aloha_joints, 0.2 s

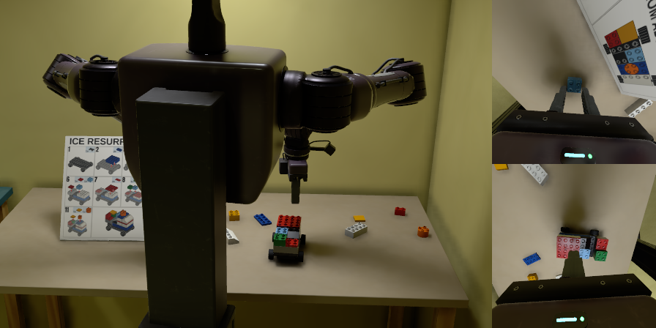R joints 87 33 -104 101 -75 -6 52, 449 -123 152, 0 0 -100, -97 -25 0, 0. L joints 83 46 -126 117 -54 -22 40, 324 189 55, 0 0 -100, 90 -43 0, 30. Torso joints 811. Base. Camera -1080 -334 852, 91 21 -36, 22 -97 0
[1.457, 0.801, -2.195, 2.048, -0.951, -0.383, 0.704, 0.27, 1.521, 0.581, -1.820, 1.757, -1.304, -0.097, 0.915, 0.00, 0.811, 0.000, 0.000, 0.000]

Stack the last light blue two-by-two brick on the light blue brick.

[1.445, 0.792, -2.195, 2.034, -0.943, -0.386, 0.701, 0.27, 1.521, 0.581, -1.820, 1.757, -1.304, -0.097, 0.916, 0.00, 0.811, 0.000, 0.000, 0.000]
